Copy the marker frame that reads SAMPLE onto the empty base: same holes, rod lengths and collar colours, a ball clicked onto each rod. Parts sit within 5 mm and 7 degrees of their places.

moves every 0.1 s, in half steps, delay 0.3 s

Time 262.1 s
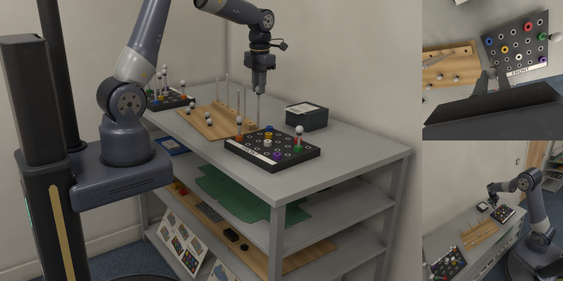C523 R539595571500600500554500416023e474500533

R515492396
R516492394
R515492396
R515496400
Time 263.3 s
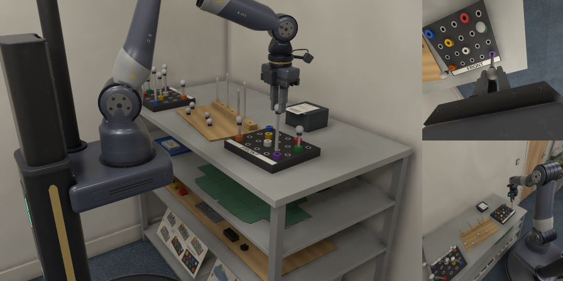C523 R547595522500600500554500416023e473496514

hold
hold
R500500500
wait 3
R501504498
R503510499503500499500
R501514498
R498514499
R500516500
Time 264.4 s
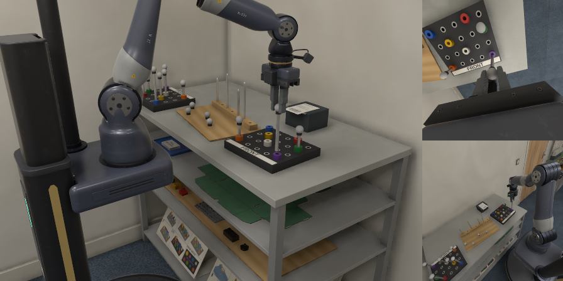C523 R547595523500600500554500416023e473496514

R500518500
R498522499
R498522499
R498522499
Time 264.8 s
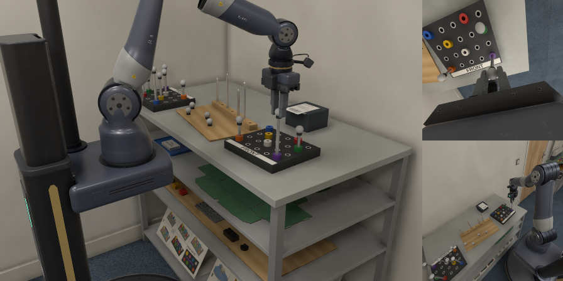C523 R548599522501600501554500416023e475497514

R498522499
R498520499
R500516500
R500508500
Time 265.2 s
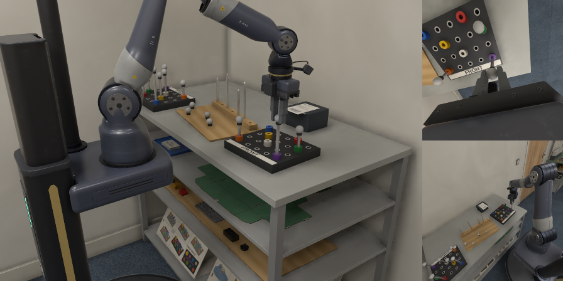C523 R547604522500600501554500416023e477498514

R498502499
hold
hold
R498498499500500500512
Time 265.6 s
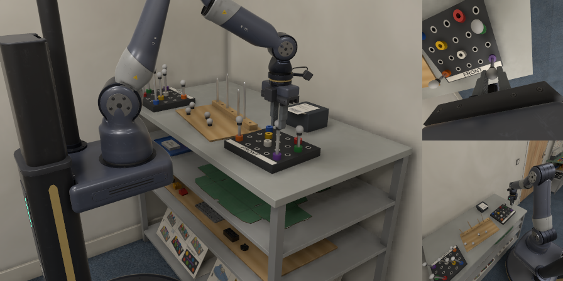C523 R548607523500600501554500416023e479499514

hold
hold
R500500500
hold
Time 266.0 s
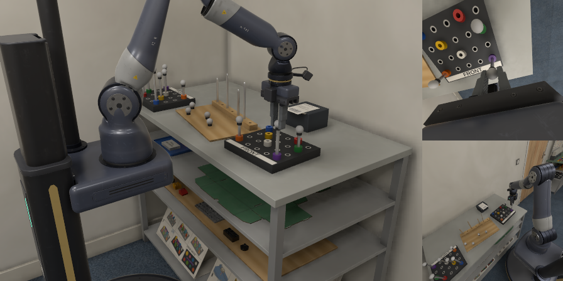C523 R547607522501600501554500416025e479499514

hold
hold
R498474499
R495450504
R483440529
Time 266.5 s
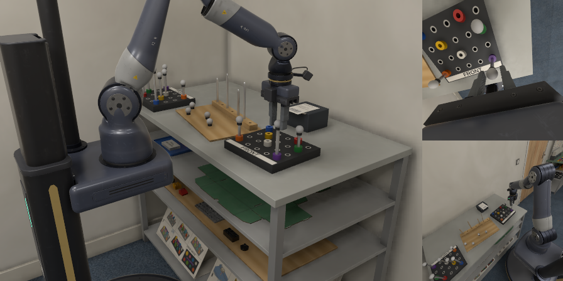C523 R548607522501600501554500416035e479499514

R470446559
R457468584
R449496595
R447514599
